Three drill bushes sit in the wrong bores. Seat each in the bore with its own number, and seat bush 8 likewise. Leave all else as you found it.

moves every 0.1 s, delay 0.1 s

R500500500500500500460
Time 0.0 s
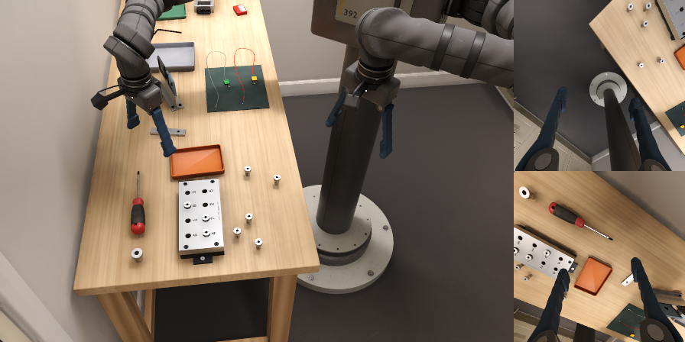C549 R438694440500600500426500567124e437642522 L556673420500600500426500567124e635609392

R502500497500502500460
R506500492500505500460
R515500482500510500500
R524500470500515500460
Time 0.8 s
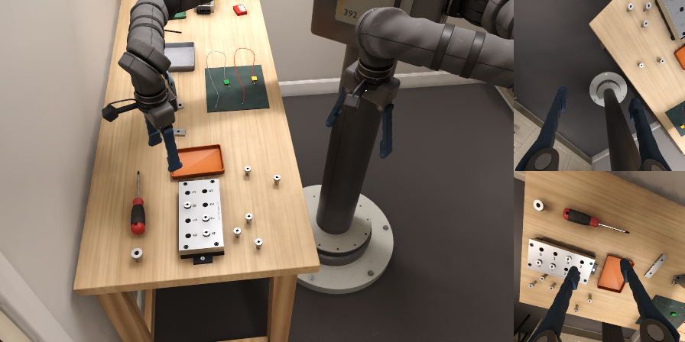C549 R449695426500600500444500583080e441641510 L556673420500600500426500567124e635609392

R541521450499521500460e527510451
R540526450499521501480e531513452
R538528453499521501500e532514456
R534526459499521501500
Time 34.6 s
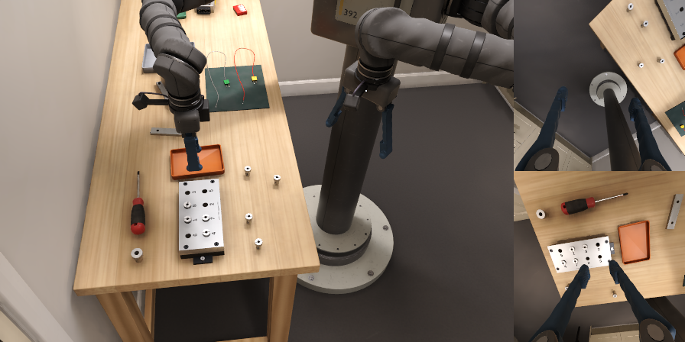C549 R466689419500600500488500599040e445635499 L556673420500600500426500567124e635609392

done
